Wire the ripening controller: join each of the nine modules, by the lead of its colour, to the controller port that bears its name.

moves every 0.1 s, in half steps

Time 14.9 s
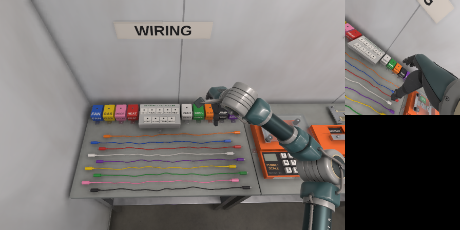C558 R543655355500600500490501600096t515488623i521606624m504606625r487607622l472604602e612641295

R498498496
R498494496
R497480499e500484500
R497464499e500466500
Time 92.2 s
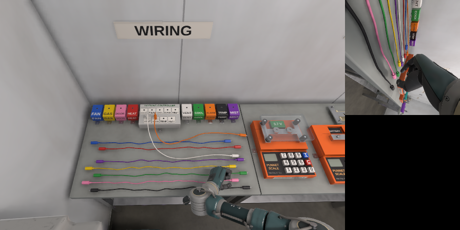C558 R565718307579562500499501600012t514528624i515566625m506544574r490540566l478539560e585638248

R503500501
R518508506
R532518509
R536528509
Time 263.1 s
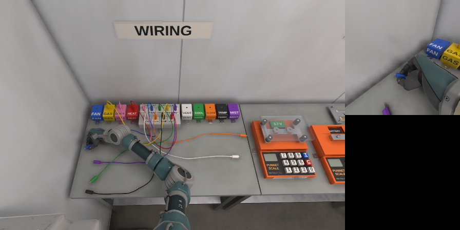C558 R406727351443573462444500583002t517534623i516559624m507544567r490540559l479540554e511691298

Rt499507498i501493498m500500497r500501497l500501498
Rm500500497l500501498
Ri501492498m500501498l500501498
hold
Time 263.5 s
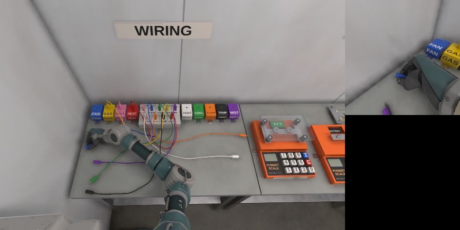C558 R406726351443573462444500583003t516534623i516559625m507544563r490541557l478541552e511691298

Rm500501499r499502499l500501499
hold
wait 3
R497500497
hold
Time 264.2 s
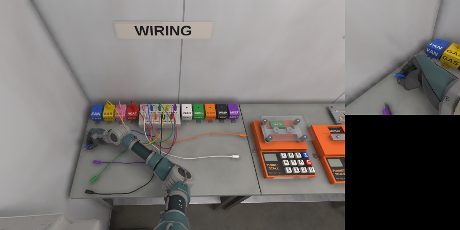C558 R406726351443573462444500583003t516534623i516559625m507545563r490542556l478542551e511691298

hold
hold
R497498497
R497494497
R497488499
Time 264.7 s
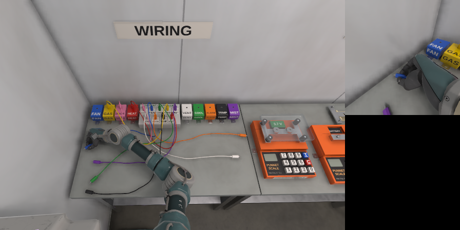C558 R405726351443573462444500583003t516534623i516559625m507545563r490542556l478542551e511691298

R500482500
R500476500
R499470503
R497456510510496494500
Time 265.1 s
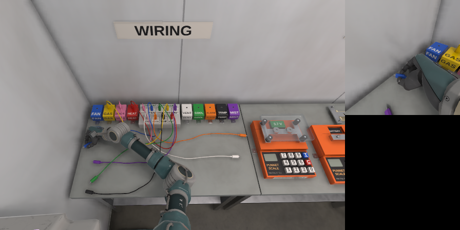C558 R406721351443573462444500583003t516534623i516559625m507545563r490542556l478542551e512689299

R497444519520492485500
R495444526527488480500
R496456528528486480500
R498464531530486479500
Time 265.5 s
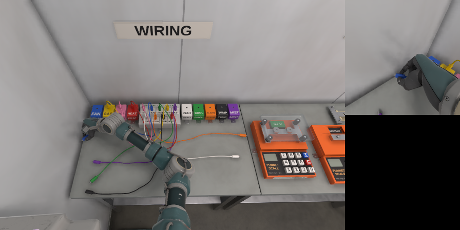C558 R406711357455585472438493578003t516534623i516559625m507545563r490542556l478542551e510681306

R496468532530488479500
R497472534530488479500
R497476534532486478500
R497480534532486478500
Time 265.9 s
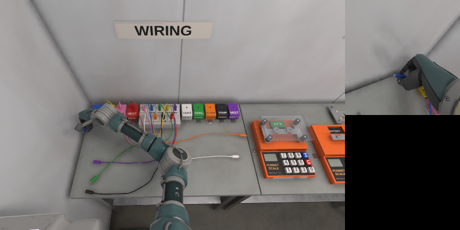C558 R406706365471595488429487569003t516534623i516559625m507545563r490542556l478542551e507673311

R497480534530488479500
R497482536530488479500
R497482536531488481500
R497486536530486479500
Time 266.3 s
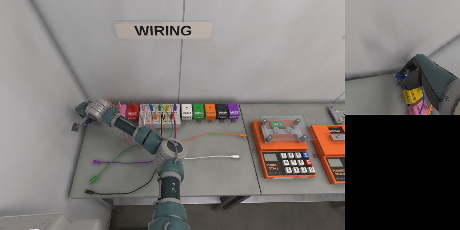C558 R407703374486599508421484559003t516534623i516559625m507545563r490542556l478542551e503666315

R497486534530486479500
R497488536532488478500
R498492533532488478500
R498494533530486479500e481474508
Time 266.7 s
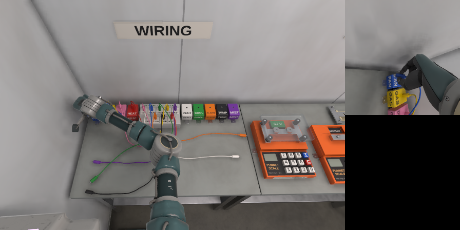C558 R407700383500596529413486548003t516534623i516559625m507545563r490542556l478542551e499661317

R498494533531486481500e484474509
R498496531531488481500e483484505
R497502529530488479500
R499506529530488479500
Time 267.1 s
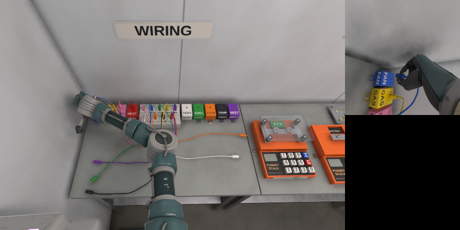C558 R407700391510586549407490536003t516534623i516559625m507545563r490542556l478542551e495657318

R501512528532488478500
R499520524532486478500
R498528520528488480500
R500532515519492488500
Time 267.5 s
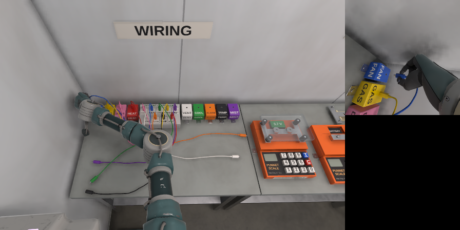C558 R407703397517571568404498526003t516534623i516559625m507545563r490542556l478542551e492658317

R499530509508496494500
R500518504
hold
hold
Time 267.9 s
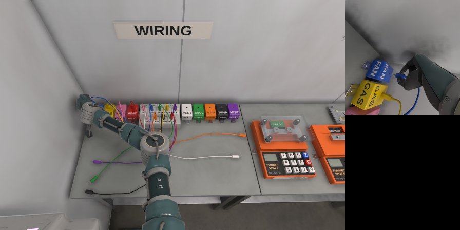C558 R407707399518568571403500524003t516534623i516559625m507545563r490542556l478542551e490660317

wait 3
R501498497
hold
R501498497
hold
hold
R501504497501500502500
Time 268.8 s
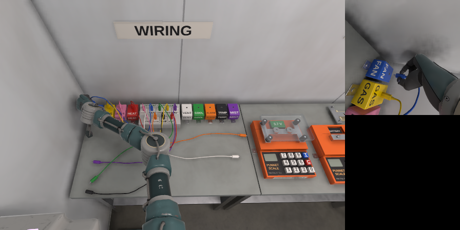C558 R407707399518568571403500524003t516534623i516559625m507545563r490542556l478542551e491660317

R501510497
R501512497
R498510496498500501500
R498510496
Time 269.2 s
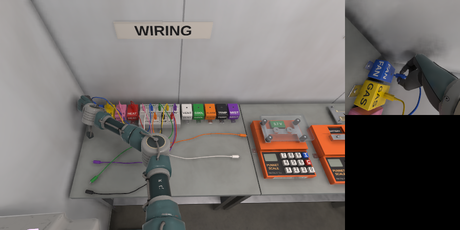C558 R408709399517569571403499525003t516534623i516559625m507545563r490542556l478542551e491661316

R498510496
R501510497
R501510497
hold
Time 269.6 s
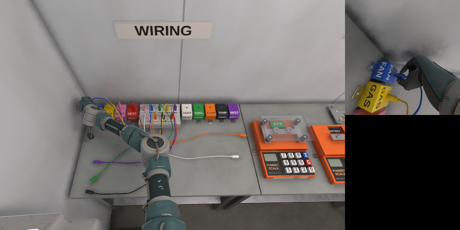C558 R408711399517569571403499524003t516534623i516559625m507545563r490542556l478542551e490662316

hold
Rt501510497i502489496
Rt501513496i502487495
R501502497t502516495i503484494
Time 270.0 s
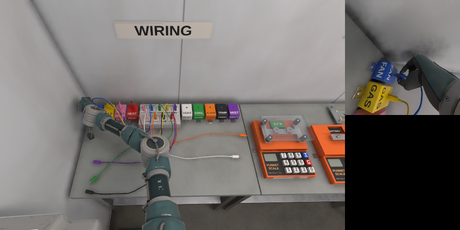C558 R408712399517569571403499524002t515535623i516559625m507545563r490542556l478542551e490662316

R504504498502500504500t502518494i503482493
R506508498500500506500t502520493i503480492
R506510498501500508500i504480492
R506510498
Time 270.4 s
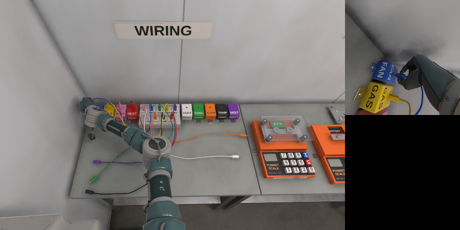C558 R408712399514569571403495524001t515536623i516559625m507545563r490542556l478542551e492664315

R504510498501500502500i504479491
hold
Rt503513495i500487494r500501500
hold
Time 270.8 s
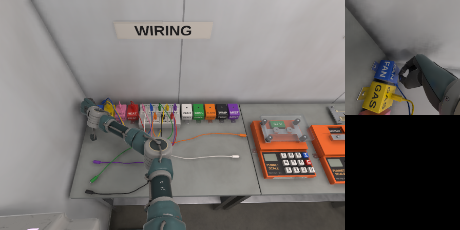C558 R409714399513569571403494524000t514543621i519551623m507545563r490543556l478542551e493665315

Rt501496503i497504503m499498512r500498510l501497509
Rt501497503i498503503
R498498496t502499502i499501502r500498508
Rt501502501i500496500
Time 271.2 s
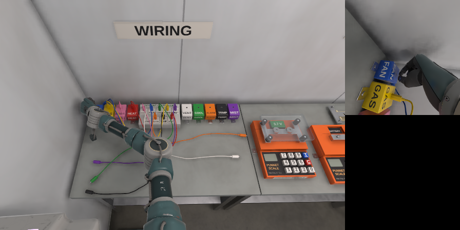C558 R408714399513569571403494524000t514540624i516555626m506543574r490540566l479539560e493665315

Rt502509497i502490496m500501499r500500499l500500499
Rt502519493i503481492m500500497r500500497l501500497
Rm500500497
R499486492t500508497i499492497m500500497r500500497l501501497
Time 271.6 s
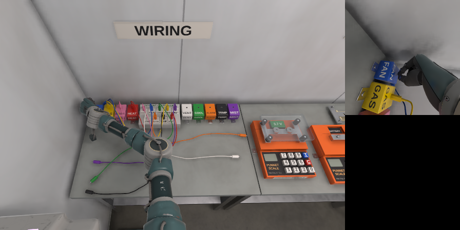C558 R408713399513569571403494524000t515544624i522551625m506543572r490540564l479539557e493665315

R499468481t500502499i495498499m500500497r500500497
R502450469498508505500m500500497r500500497l500500498
R510442461497518514500m500500497r500501498l500500498
R517444458495526519500t502503499l500501499
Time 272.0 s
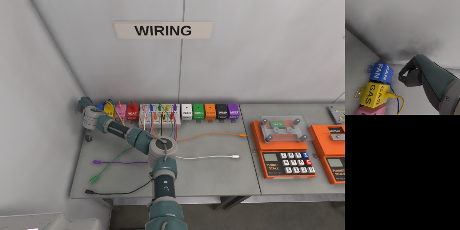C558 R409705393514570570405489530000t513542624i517552626m506543568r490540560l479540555e498665315

R524452464496530521500
R525458470496530523500i501497499m500500501
R524464473495530524500
R519468477495526519500
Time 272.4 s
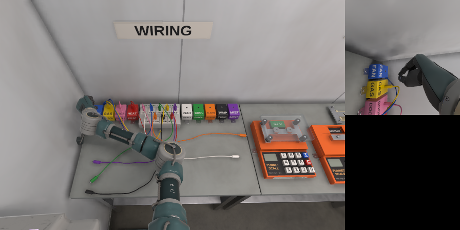C558 R414695386516575564417475550000t514542624i518552626m506543568r490541560l479541554e503670313

R513472484497522514500
R507480491497514510500
Rr500500501
hold
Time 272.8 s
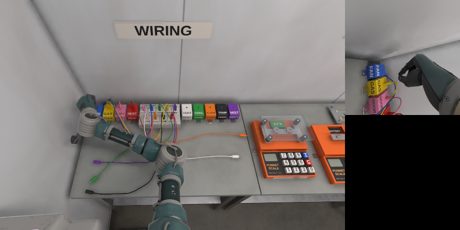C558 R416692384517578561425470559000t514542624i518552626m506544568r490541560l479541554e503672312

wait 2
Rt501503498
Rt501502499i501498500
Rt501495501i499508502m500499505
Rt500477504i500525504m499502524r500500501l501499501
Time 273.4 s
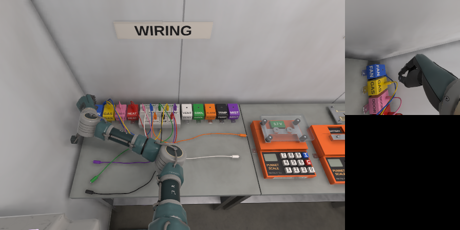C558 R416692384517578561425471559000t514541624i518554627m506543569r490541561l479541554e503672312

Rt501462503i503538501m499529550r500500502l500500502
Rt501458499i505546496m500554548r500499504l500500502
Rt501469496i506532495m501552528r500499504l500500502
Rt500481496m501531507r500500502
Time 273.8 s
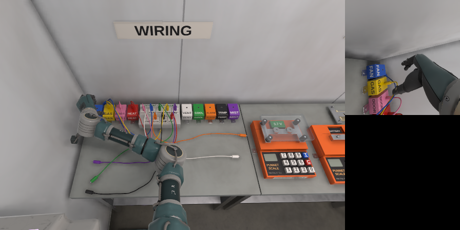C558 R416692384517578561425471559083t515496625i522600626m505589625r490540565l479540557e503672312

Rm501516500r500500502l500500502
Rt500496499m500509500r500500501
Rl500499501
R499498498t500504501i500499500m500500499l500499501
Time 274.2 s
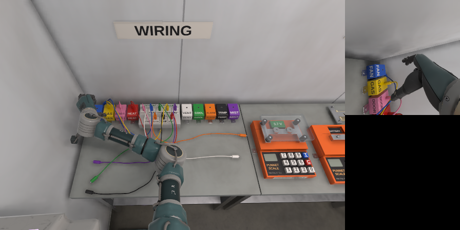C558 R416692384517578561425471559096t515487623i524606624m506605626r490540566l478540559e503672312

R503492503501504502500t500511502i500494501m500493500
R508482510500508504500t500512501i500489501m500488500
R512482513498514512500t500513500i500486500m500487500e497494503
R510488513497524519500t500511500i500488500m500488500
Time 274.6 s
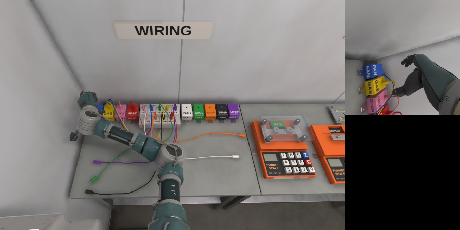C558 R418689386517579559429468563078t515501624i524594625m506594625r490540566l478539559e503671312

R510494513494530522500t500512500i500488500m500488500
R508498510495532524500t500514500i500487500m500488500
R511496511495532524500t500513500i500488500m500488500
R509498511495532524500t500510500i500488500m500488500
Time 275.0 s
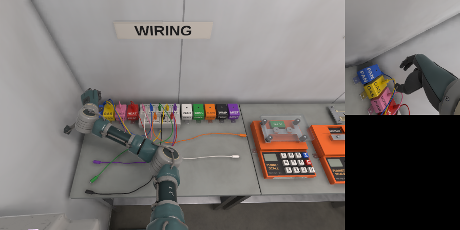C558 R420689389515584552451460578046t515517625i524578625m506579625r490540566l478539559e499674311

R509498511495532524500t500509500i500488500m500488500
R508498510496532523500t500509500i500490500m500490500
R510498509496532523500t500503500i500495500m500495500e481494501
R508500510495532524500t500504500i500497500m500497500e490476513
